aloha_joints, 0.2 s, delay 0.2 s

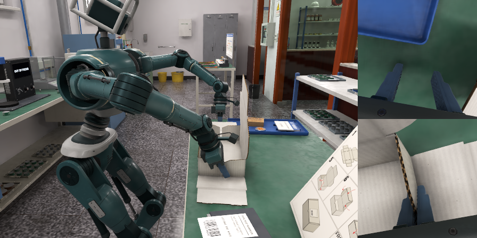R joints 96 44 -123 107 -119 42 -103, 506 -166 18, 41 19 -89, 7 -98 -18, 3. L joints 99 56 -123 95 109 -55 32, 467 276 26, 1 -27 -96, 5 -96 27, 46. Torso joints 361. Base. Camera 509 -1020 478, -18 94 -30, 98 18 -2
[1.729, 0.977, -2.148, 1.650, 1.898, -0.968, 0.551, 0.42, 1.671, 0.763, -2.146, 1.866, -2.085, 0.731, -1.789, 0.02, 0.361, 0.000, 0.000, 0.000]

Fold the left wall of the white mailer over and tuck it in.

[1.718, 0.958, -2.106, 1.668, 1.932, -0.954, 0.571, 0.42, 1.663, 0.691, -2.164, 1.859, -2.154, 0.845, -1.730, 0.00, 0.360, 0.000, 0.000, 0.000]
